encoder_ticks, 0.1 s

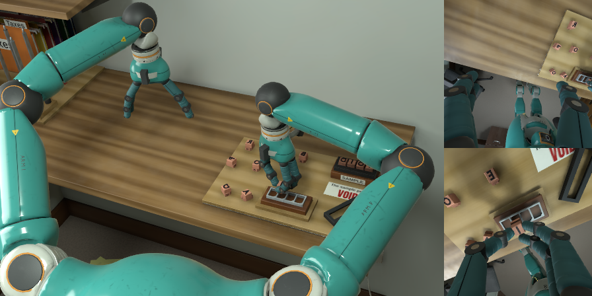R joints 119 64 -68 104 -76 100 16, 488 -148 965, -1 -3 -100, -60 -80 3, 8, tips 0 -14 145, 12 14 147, -12 8 145. L joints 151 55 -101 71 -56 99 -45, 556 142 1106, 0 0 -100, 0 -100 0, 126, tips 0 75 145, 12 -74 147, -12 -74 147. Torso joints 377. Camera -449 -288 1867, 74 21 -64, 20 -98 -9
3399,2774,1273,3230,1181,3189,2225,8,0,-14,145,12,14,147,-12,8,145,3771,2675,904,2850,1414,3178,1533,126,0,75,145,12,-74,147,-12,-74,147,377

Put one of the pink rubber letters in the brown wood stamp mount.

3396,2762,1266,3212,1181,3196,2226,0,0,-5,141,12,3,142,-12,5,143,3770,2675,904,2850,1414,3178,1533,126,0,75,145,12,-74,147,-12,-74,147,377
